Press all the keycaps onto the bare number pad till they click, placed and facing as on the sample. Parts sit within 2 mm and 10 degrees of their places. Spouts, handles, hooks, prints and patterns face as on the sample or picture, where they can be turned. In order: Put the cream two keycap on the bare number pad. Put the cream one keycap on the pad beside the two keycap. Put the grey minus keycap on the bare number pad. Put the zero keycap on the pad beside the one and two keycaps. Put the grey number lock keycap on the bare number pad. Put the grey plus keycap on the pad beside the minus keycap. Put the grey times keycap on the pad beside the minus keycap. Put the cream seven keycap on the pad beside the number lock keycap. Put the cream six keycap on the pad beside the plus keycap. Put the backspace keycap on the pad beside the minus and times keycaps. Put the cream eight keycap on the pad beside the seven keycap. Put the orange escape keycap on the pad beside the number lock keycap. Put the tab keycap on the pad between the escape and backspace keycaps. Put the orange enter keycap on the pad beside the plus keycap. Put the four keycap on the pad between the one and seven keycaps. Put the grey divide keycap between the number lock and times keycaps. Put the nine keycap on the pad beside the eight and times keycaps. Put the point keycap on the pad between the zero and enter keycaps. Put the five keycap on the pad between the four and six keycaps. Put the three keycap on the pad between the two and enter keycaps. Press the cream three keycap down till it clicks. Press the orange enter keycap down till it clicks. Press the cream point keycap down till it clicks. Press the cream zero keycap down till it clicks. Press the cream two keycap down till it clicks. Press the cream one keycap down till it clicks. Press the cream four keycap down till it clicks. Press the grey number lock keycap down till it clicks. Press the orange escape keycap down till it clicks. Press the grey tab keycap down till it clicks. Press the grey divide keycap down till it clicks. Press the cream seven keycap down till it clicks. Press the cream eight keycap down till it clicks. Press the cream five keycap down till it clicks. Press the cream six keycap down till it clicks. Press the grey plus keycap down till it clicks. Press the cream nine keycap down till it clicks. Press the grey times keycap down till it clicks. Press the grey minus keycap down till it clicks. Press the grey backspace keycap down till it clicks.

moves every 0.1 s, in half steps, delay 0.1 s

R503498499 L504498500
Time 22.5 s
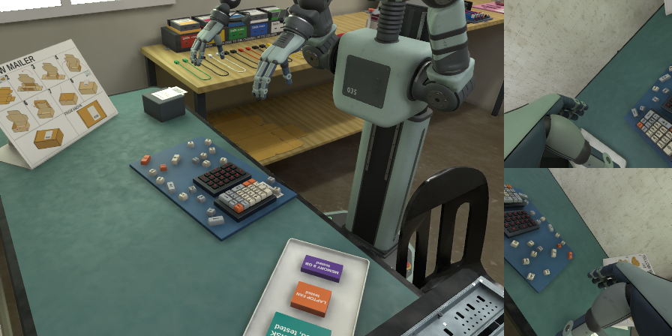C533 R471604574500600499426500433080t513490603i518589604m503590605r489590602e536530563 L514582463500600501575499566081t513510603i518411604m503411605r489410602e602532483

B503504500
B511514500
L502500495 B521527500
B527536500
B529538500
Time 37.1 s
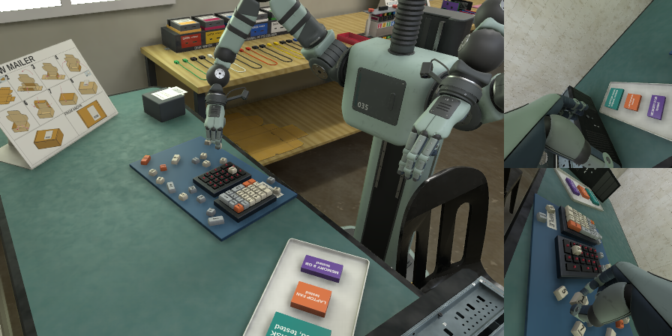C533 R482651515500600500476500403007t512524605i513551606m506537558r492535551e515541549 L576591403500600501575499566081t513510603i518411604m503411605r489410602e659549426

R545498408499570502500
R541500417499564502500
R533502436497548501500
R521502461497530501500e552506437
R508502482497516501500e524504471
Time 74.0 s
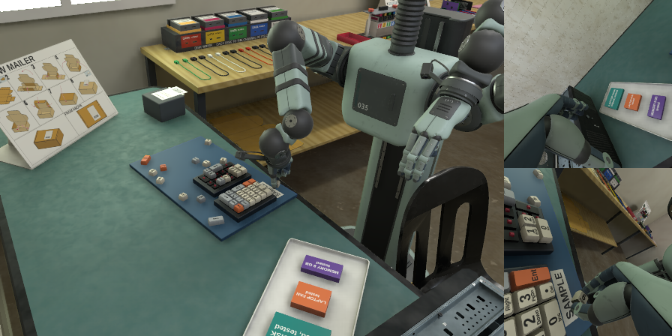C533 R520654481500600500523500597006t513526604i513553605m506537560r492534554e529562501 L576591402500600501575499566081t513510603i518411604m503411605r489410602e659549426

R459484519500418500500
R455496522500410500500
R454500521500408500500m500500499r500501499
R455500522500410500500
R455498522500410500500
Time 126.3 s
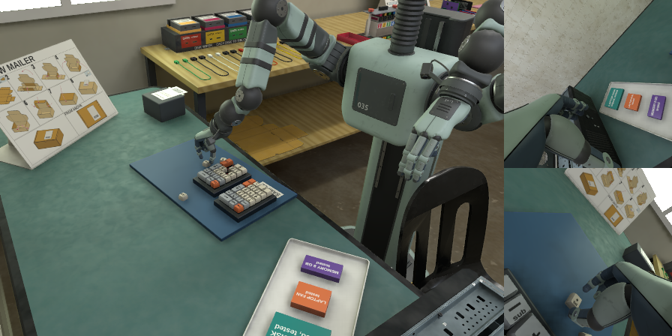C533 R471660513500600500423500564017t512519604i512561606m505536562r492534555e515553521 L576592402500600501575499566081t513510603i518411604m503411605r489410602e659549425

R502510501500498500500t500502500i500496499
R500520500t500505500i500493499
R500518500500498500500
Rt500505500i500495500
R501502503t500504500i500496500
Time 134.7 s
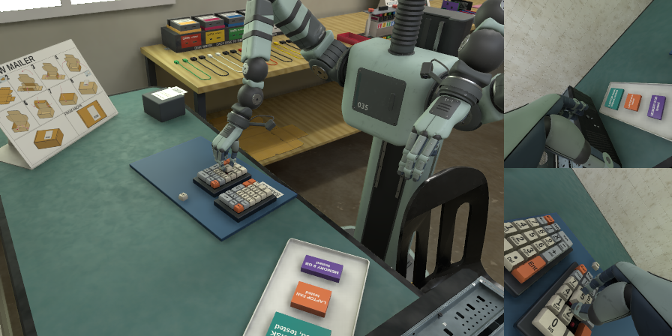C533 R487652492500600500426500432006t512526605i513553606m506537558r492534551e510545548 L576591402500600501575499566081t513510603i518411604m503411605r489410602e659549426

hold
R500498504
hold
Rt502507498i501494498
hold
hold
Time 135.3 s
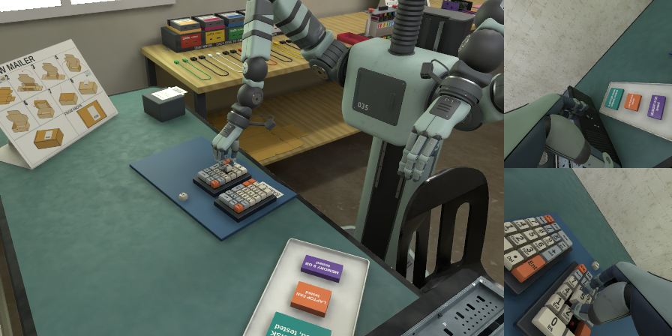C533 R487652492500600500426500432006t513526605i513553606m506537558r492534551e510545549 L576591402500600501575499566081t513510603i518411604m503411605r489410602e659549426

R501502503499504502500t500503499i500497499
R502504505499508502500t499500500i500499500
R503504503500506500500t499499500i500500501
Rt499499500i500501500
Rt500499500
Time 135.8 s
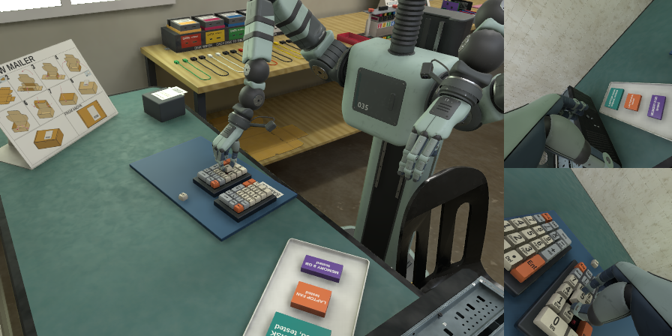C533 R488653492500600500424500435008t513525605i513554607m506536558r492534551e510545547 L576591402500600501575499566081t513510603i518411604m503411605r489410602e659549425

R499500502t500498500i500501499
Rt500495500i500505500
R501498503t500494500i500507500m500500502r500500502
R502488501t500496500i500505500m500499503r500500503
R500478500m500500504r500500503
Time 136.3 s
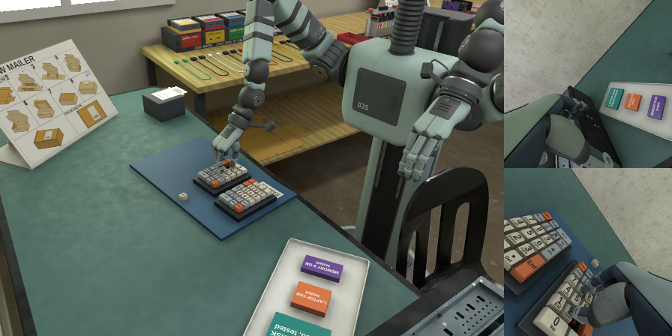C533 R487653492500600500424500435016t513519605i513559606m506536558r492534552e511545547 L576591402500600501575499566081t513510603i518411604m503411605r489410602e659549426

R486474492500498500500r500500503
R469480480500494500500i500499500
R449488462500488500500
R430496450500484500500
R420500443500482500500m500500501
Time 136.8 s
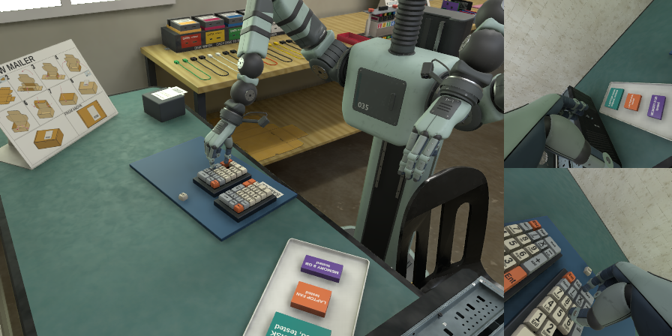C533 R479648486500600500428500431017t513518605i513560606m506536562r492534555e509547547 L576591403500600501575499566081t513510603i518411604m503411605r489410602e659549425

R420504443500482500500
R430522450499486502500
R445542461499488502500
R467550477
R484542491498496499500
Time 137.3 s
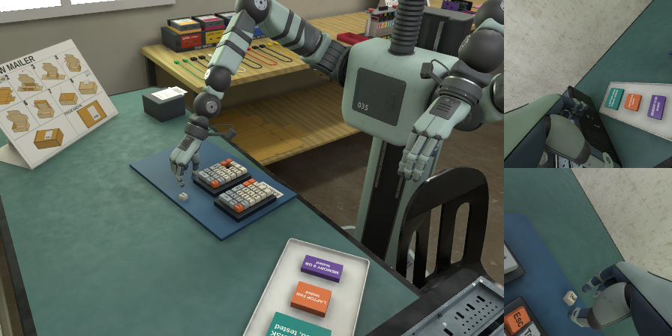C533 R460655472500600501438501421017t513518605i513560606m506536562r492534556e502560536 L576591402500600501575499566081t513510603i518411604m503411605r489410602e659549426

R496522498
R501506503499500502500
hold
hold
R499510502t500503500i500496500
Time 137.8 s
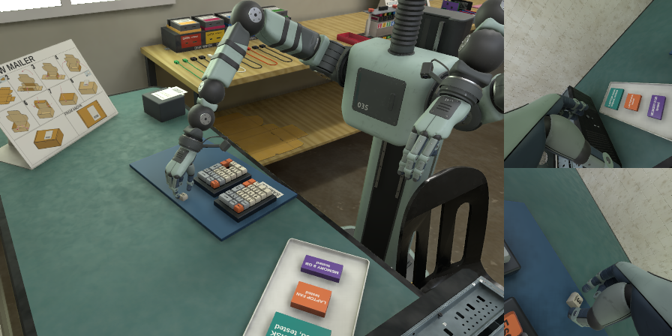C533 R459659471500600500439500421017t513518605i513560606m506536562r492534556e501562536 L576591403500600501575499566081t513510603i518411604m503411605r489410602e659549426

R499520502t500506500i500493500
R499516502t500506500i500493500
R499508502t500506500i500493500
R501502503t500506500i501493500
Rt500502499i500496499
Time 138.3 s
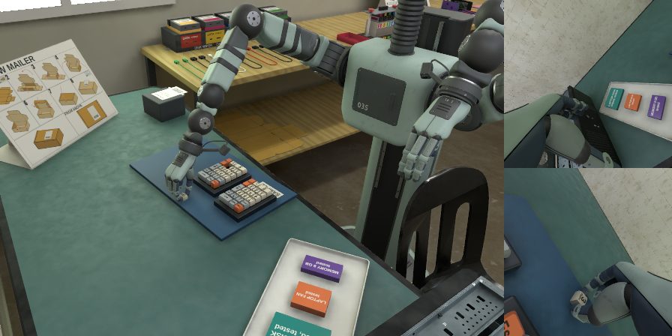C533 R458662471500600500439500421008t513524605i513553606m506536563r492534556e500565535 L576591402500600501575499566081t513510603i518411604m503411605r489410602e659549426

Rt500505498i501493497m500500498r500500498
R503500503m500500497
R504484506t500507499i501491498r500500497
R508462508500494500500t501507499i501493499m500500497
R522446520500472500500
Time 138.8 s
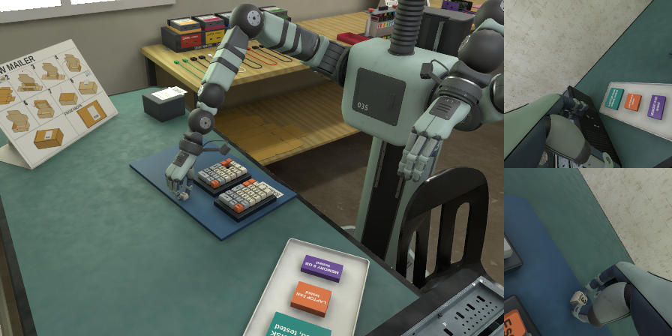C533 R459660471500600500440500420007t512524605i513551606m506536560r492534553e501562536 L576592402500600501575499566081t513510603i518411604m503411605r489410602e659549426

R540446537501448498500r500500498
R556466555501426498500e498478574
R568488565501410498500
R572498569499402497500
R572500569499402497500
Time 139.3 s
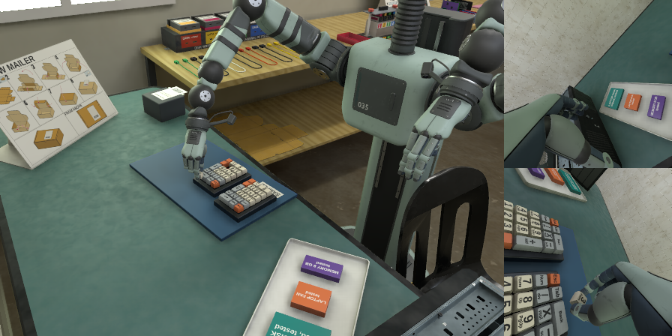C533 R472651484500600501499501400007t513524605i513551606m506536558r492534551e501556553 L576591403500600501575499566081t513510603i518411604m503411605r489410602e659549425

R570500566501406498500
R560502557500418500500
R544504539501442498500
R525504522501468498500
R510504511501486498500
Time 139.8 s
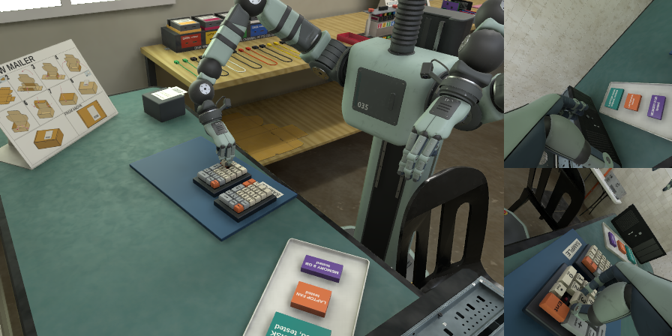C533 R487652498500600500565500424007t513524605i513551606m506536558r492534551e503554553 L576591403500600501575499566081t513510603i518411604m503411605r489410602e659549425

hold
hold
hold
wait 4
R501500498t500504499i500496499
R501502498499502502500t501500500i500499500
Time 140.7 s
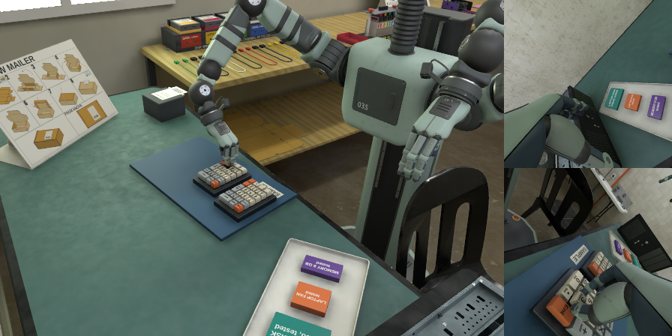C533 R488652499501600500567500426007t513524605i513552606m506536558r492534551e502554552 L576591403500600501575499566081t513510603i518411604m503411605r489410602e659549425

R500504500t500499500i500501500
Rt500499500
Rt500499500i500501500
Rt500499500i500502500
Rt500495500i500505500
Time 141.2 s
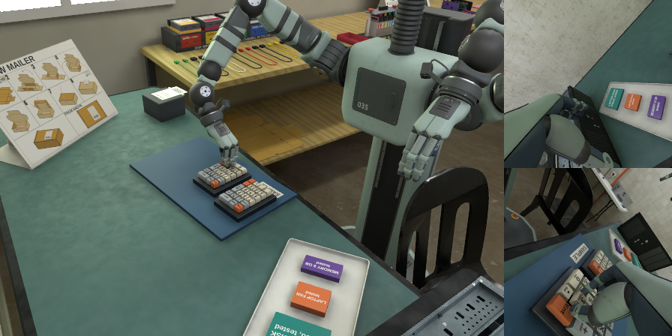C533 R488653499500600500567500425010t513522605i513553606m506536558r492534551e502554552 L576591403500600501575499566081t513510603i518411604m503411605r489410602e659549425

R502498501i500506499m500500502r500500502
R502486501t500498499i500504499r500500503
R502476501t500501499r500500504
R501476503498508495500m500500502
R500482504493520490500
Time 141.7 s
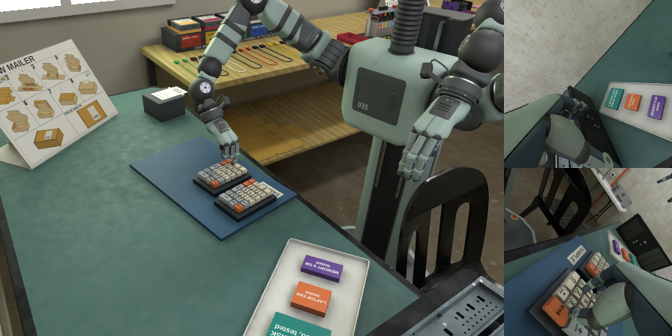C533 R488649499501600499565498424015t513520604i513558605m506536560r492534555e503553554 L576591402500600501575499566081t513510603i518411604m503411605r489410602e659549425

R497490507487536485500t500501500i500499500m500500502
R495498511480548480500
R499502513475554478500
R500502511473552482500
R500504509480540487500e500538570
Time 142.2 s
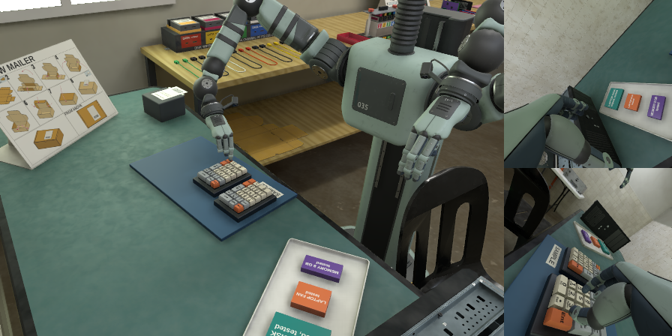C533 R487648501514596476525474407013t513521604i513558605m506536562r492534555e501560575 L576591403500600501575499566081t513510603i518411604m503411605r489410602e659549425

R502506505486524492500
R502504501493512497500
hold
R502500501
hold
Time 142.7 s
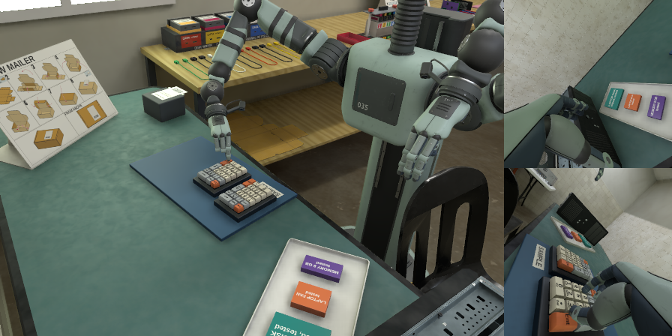C533 R487649501514594469512467406013t513521604i513558605m506536562r492534555e502564581 L576591403500600501575499566081t513510603i518411604m503411605r489410602e659549425

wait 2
Rt503502500i500503500m499500501
Rt523513498i500520500m499500512r500499506
Rt540529488i502542492m497524538r498506528
Rt539544474i504551482m497569537r496541545
Rt518550463i508542477m499586513r491578528
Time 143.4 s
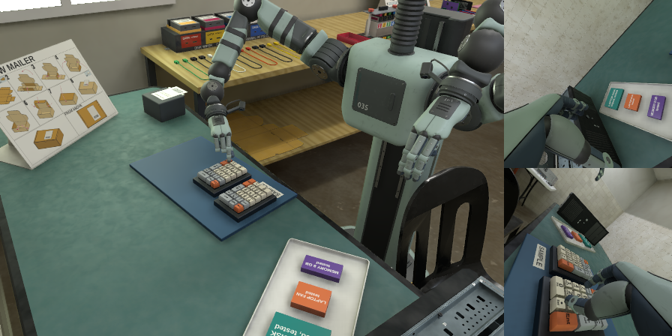C533 R487649501514594469512467406015t544538600i513587603m504544590r492534573e502564581 L576591403500600501575499566081t513510603i518411604m503411605r489410602e659549425

Rt497541468i508523484m501567489r493577502
Rt489526479i506510491r499547485
Rt496509491i501500500m501507494
Rt497496503i495481515m500483510r502496502
Rt495482511i492454524m499443513r503465513
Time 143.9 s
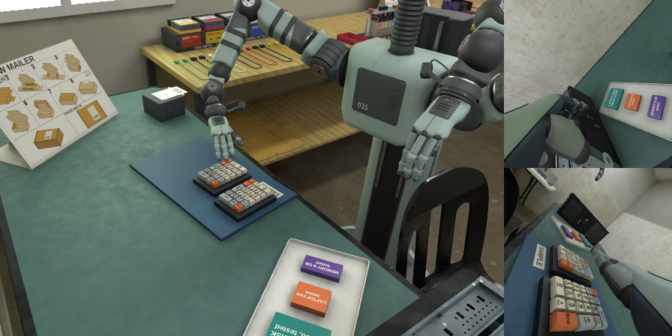C533 R487649501514594469513467406022t551586562i521618585m504623591r485616588e502564581 L576591403500600501575499566081t513510603i518411604m503411605r489410602e659549425

Rt485471512i494431518m501419486r505428498
Rt475463503i498438506m502434464r506429468
Rt474467496i500463498m503468463r504455459
Rt482478494i501485497
Ri500496499m500498494
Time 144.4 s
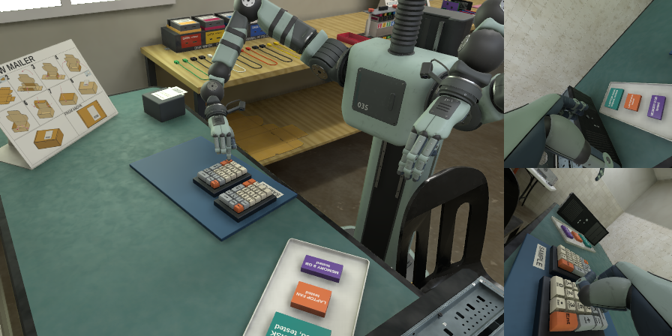C533 R487649501514594469513467406000t525544571i514543605m505537568r491534564e501564581 L576591403500600501575499566081t513510603i518411604m503411605r489410602e659549425

Rt496497498m500500495r500499495
R501506503t499499498r500500496
R499522502t499499499
R497526501
R497518501
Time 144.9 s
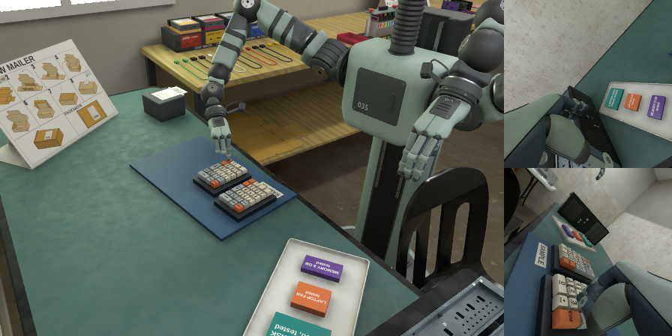C533 R487652501514594469512467406000t518537568i514541605m505537562r491533556e500567580 L576591403500600501575499566081t513510603i518411604m503411605r489410602e659549425

R499516502
R503522503
R502530505
R501540507
R501542507
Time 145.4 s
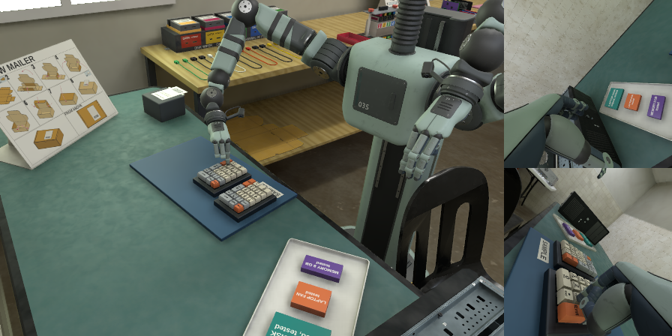C533 R486654501513593467513465407000t518537568i515540604m505537562r491533556e498569580 L576591403500600501575499566081t513510603i518411604m503411605r489410602e659549425

R503542508
R501528507i500502501
R502502505
R499490513
R493490530
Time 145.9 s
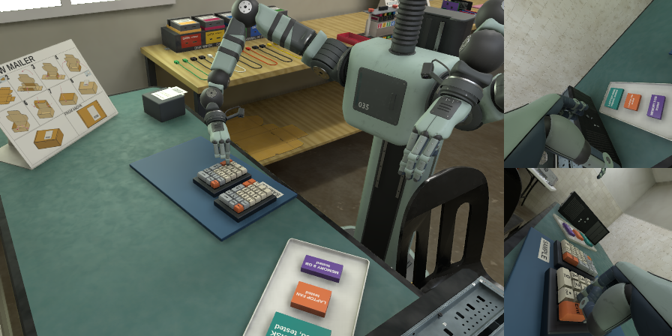C533 R486654501514594468512467407000t518537568i515541605m505537562r491533556e500567580 L576592402500600501575499566081t513510603i518411604m503411605r489410602e659549425

R495494535i500499500
R500502520
R502512505
R500522500
R500532504
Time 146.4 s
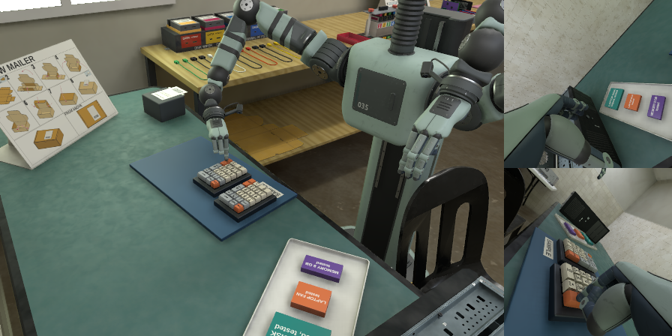C533 R485654506514594468513466407000t518537568i515539604m505537562r491533556e500568583 L576591403500600501575499566081t513510603i518411604m503411605r489410602e659549425

R501540507
R501542507i499503501
hold
R499528506i499504501
R500504504
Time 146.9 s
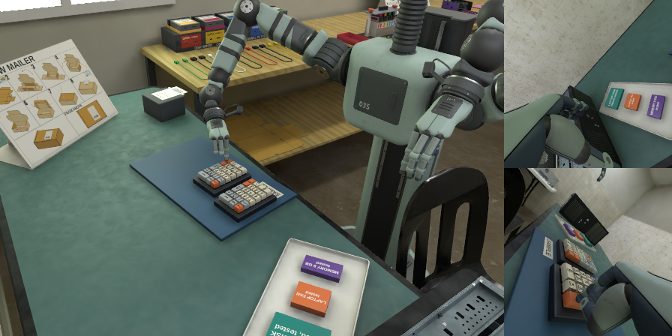C533 R485654506513593466513465407000t518537568i515539604m505537562r491533556e500569583 L577591403500600501575499566081t513510603i518411604m503411605r489410602e659549425

R511490496i499504501
R530488487i499503501
R538494488i500502501
R522502494i500501500
R506512501i500499500
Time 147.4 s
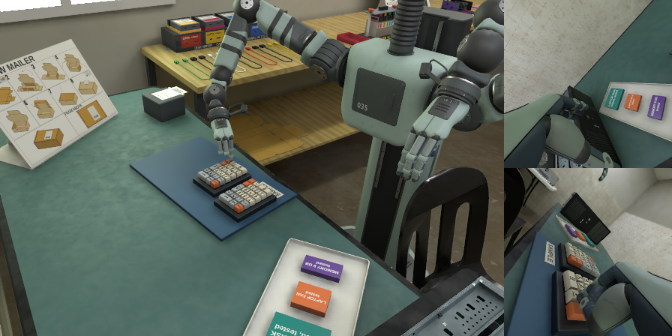C533 R490654504514594469512467406000t518537568i514542605m505537562r491533556e501565582 L576591403500600501575499566081t513510603i518411604m503411605r489410602e659549426

R499522502
R499530506i500499500
R499538508
R499542508
Ri500501500
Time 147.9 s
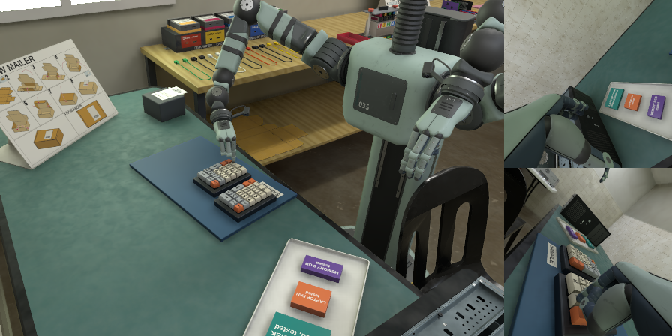C533 R490654504513593466513464408000t518537568i515540604m505537562r491533556e500567582 L577591403500600501575499566081t513510603i518411604m503411605r489410602e659549425

R499528506
R498502504e507492505
R510490491
R529488469
R534494467i500501500
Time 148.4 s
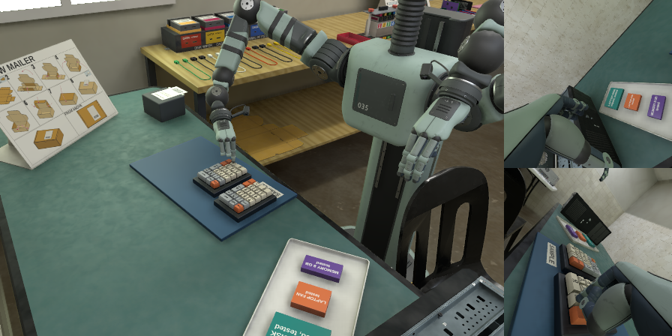C533 R492654502514594469512467406000t518537568i515538604m505537562r491533556e501565581 L575592402501600501575499566081t513510603i518411604m503411605r489410602e659549426

R521502483i500501500
R505512498i500501500
R501522503i499502501
R499530506i499503501
R499538508t500501500i499504502
